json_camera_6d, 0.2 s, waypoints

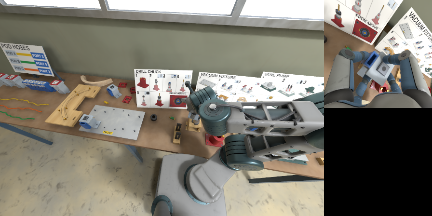R 188 -20 598, 22 1 98, 93 29 -22, 70, tips 0 -44 157, 30 0 153, 0 45 157, -36 0 155. Base. Head 10 54. Camera 1548, 0 -59 -81
{"arm": {"position": [0.188, -0.020, 0.598], "rotation": [0.284, -0.958, -0.050, 0.933, 0.288, -0.215], "gripper": 0.070, "thumb": [0.000, -0.044, 0.157], "index": [0.030, 0.000, 0.153], "middle": [0.000, 0.045, 0.157], "ring": [-0.036, 0.000, 0.155]}, "base": [0.000, 0.000, 0.000], "head": [0.170, 0.940]}

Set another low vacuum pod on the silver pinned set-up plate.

{"arm": {"position": [0.147, -0.017, 0.593], "rotation": [0.157, -0.987, -0.029, 0.980, 0.159, -0.122], "gripper": 0.055, "thumb": [0.000, -0.029, 0.153], "index": [0.025, 0.000, 0.151], "middle": [0.002, 0.021, 0.149], "ring": [-0.024, 0.000, 0.151]}, "base": [0.000, 0.000, 0.000], "head": [0.170, 0.940]}
